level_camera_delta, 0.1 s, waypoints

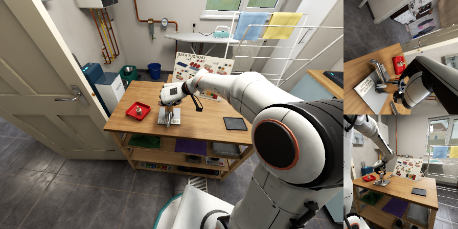R -15 528 561, -7 86 50, -99 -2 -10, 29, tips 19 32 176, 20 101 177, 9 64 89, -14 61 79, -31 59 72. Base. Camera 647, 0 74 67, 100 0 0

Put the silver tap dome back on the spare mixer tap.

R500505501500501500485t506534491i506467490m500499500r499500500l501499501 B500500500
